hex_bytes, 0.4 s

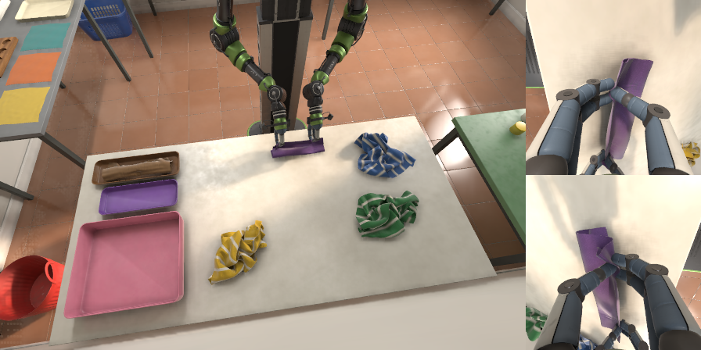R 70 1020 670, 3 96 -28, -18 28 94, 0, tips 0 -5 142, 12 6 145, -12 7 145. L 236 1028 700, 5 96 -28, 19 -28 -94, 0, tips 0 5 142, 12 -7 144, -12 -7 145. Base. Camera 1057, -1 90 44, 100 1 0

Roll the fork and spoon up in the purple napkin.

7F48C2864800800800FFF80080080080080080080080080080F74B822800800800FFF800800800800800800800800800800800800
